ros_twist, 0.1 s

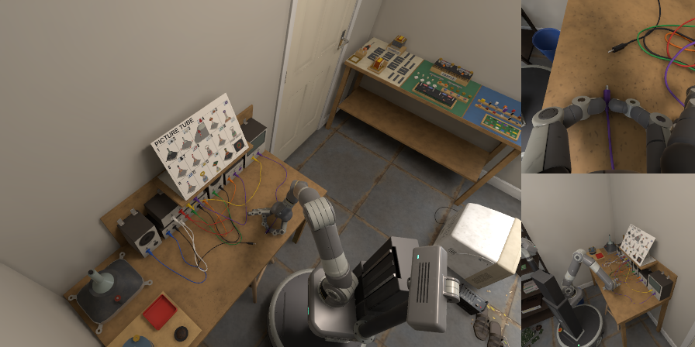R 376 -285 9, 44 48 -76, 81 -57 11, 4, tips 0 -16 158, 30 126 156, 0 11 161, -30 127 155. Camera 449 423 1460, 0 -59 -81, -99 -10 7

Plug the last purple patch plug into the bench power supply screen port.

twist: {linear: {x: 0.000, y: 0.000, z: 0.000}, angular: {x: 0.00, y: 0.00, z: 0.00}}
gripper: {position: 0.000}
thumb: {thumb_x: 0.000, thumb_y: 0.000, thumb_z: 0.000}
index: {index_x: 0.000, index_y: 0.000, index_z: 0.000}
middle: {middle_x: 0.000, middle_y: 0.000, middle_z: 0.000}
ring: {ring_x: 0.000, ring_y: 0.000, ring_z: 0.000}
